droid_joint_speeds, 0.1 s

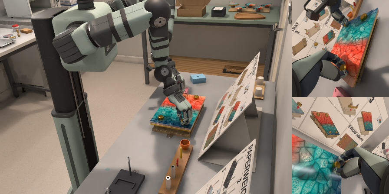R joints 112 -9 37 114 64 16 66, 433 -117 67, -1 0 -100, 78 -62 0, 16, tips 12 25 104, 18 53 106, 4 54 105, -10 49 103. L joints 115 19 20 131 -3 39 -54, 380 96 65, -1 1 -100, -78 62 1, 16, tips 13 -25 104, 19 -53 106, 3 -54 104, -11 -48 102. Torso joints 776. Base. Camera 497 -1035 700, -19 85 -49, 98 18 -7

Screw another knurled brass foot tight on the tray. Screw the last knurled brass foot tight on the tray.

[-0.25, -0.12, 0.19, -0.88, 0.46, -1.27, 0.90, 0.99, 0.000, 0.000, 0.000, 0.000, 0.000, 0.000, 0.000, 0.000, 0.000, 0.000, 0.000, 0.000, 0.11, 0.08, -0.27, -0.50, -0.49, -1.70, -1.64, 0.99, 0.000, 0.000, 0.000, 0.000, 0.000, 0.000, 0.000, 0.000, 0.000, 0.000, 0.000, 0.000, -0.001, 0.000, 0.000, 0.00]
